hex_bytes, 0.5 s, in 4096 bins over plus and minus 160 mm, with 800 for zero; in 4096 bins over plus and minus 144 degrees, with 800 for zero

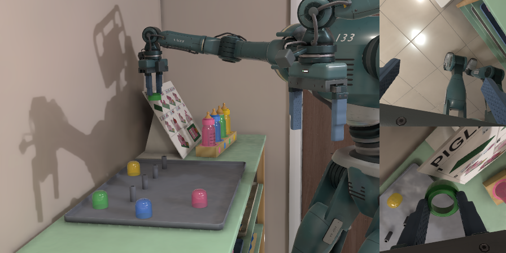R -139 204 1806, -1 100 0, 66 0 75, 37. L 227 176 875, 0 100 0, -39 0 92, 110. Base. Camera 468, -1 19 98, 100 3 0

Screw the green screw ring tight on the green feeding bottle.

800800800800800800B748008008008008008000007C87A7792
